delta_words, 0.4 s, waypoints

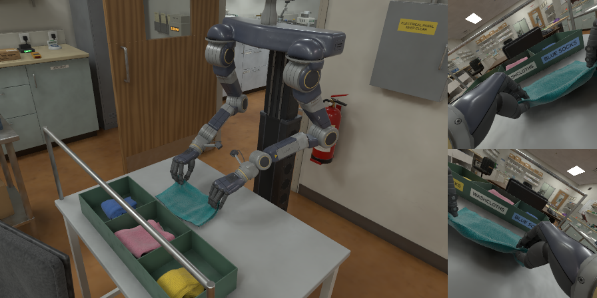R -142 745 1133, -14 90 -41, -67 -40 -63, 2, tips 15 36 124, 21 53 126, 4 52 125, -12 55 121, -27 53 109. L -15 744 997, -42 90 -11, 67 40 63, 0, tips 16 -35 124, 23 -51 126, 2 -49 127, -13 -53 120, -27 -49 109. Base. Camera 794, 2 46 89, 100 -4 0

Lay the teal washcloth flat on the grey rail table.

R right 24 down 14 away 22 tipnear 1 tipleft 1 close 2t502515495i499488496m501494498 L right 23 down 14 away 22 tipnear 1 tipleft 1 close 1t501482494i497512496m502507496r500500500l500500500 B500500500
